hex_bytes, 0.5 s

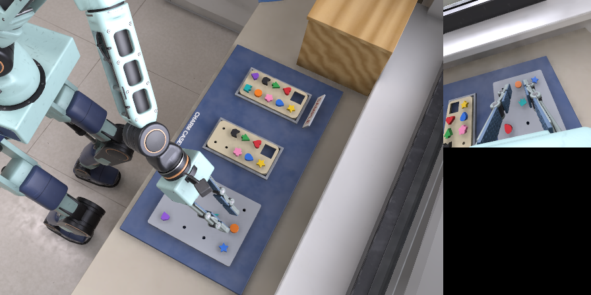R 28 1024 302, 53 79 -30, -49 0 -87, 32. Camera 1098, 2 91 41, 100 -2 0

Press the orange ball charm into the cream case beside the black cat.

8088158D1800800800C52
